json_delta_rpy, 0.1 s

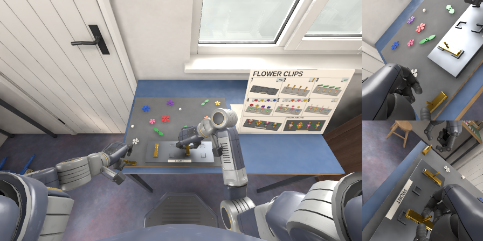R 354 -27 33, -1 0 -100, 0 100 0, 3, tips 17 34 106, 18 58 108, 7 45 62, -10 42 56, -22 42 51. L 299 229 40, 0 1 -100, -95 31 0, 14, tips 17 -27 107, 17 -67 108, 6 -44 74, -10 -41 65, -22 -40 59. Base. Head 0 56. Camera 103 2 628, 56 0 -83, 0 -100 0

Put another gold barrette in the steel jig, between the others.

{"right": {"position": {"x": 0.0, "y": -0.1, "z": -3.4}, "grip": 0.00}}
